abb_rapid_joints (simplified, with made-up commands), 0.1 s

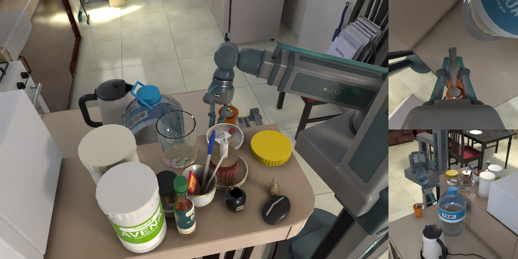R joints -52 100 13 13 19 -95 106, 295 439 164, -22 26 -94, 78 63 -1, 13. Torso joints 688. Base. Camera -300 751 842, 64 -25 -72, -41 -91 -4
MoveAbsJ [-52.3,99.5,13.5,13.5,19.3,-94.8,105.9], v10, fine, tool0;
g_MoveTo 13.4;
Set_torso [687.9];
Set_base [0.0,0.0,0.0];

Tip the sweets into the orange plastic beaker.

MoveAbsJ [-47.6,99.5,9.3,9.3,27.5,-94.4,102.1], v200, fine, tool0;
g_MoveTo 0.1;
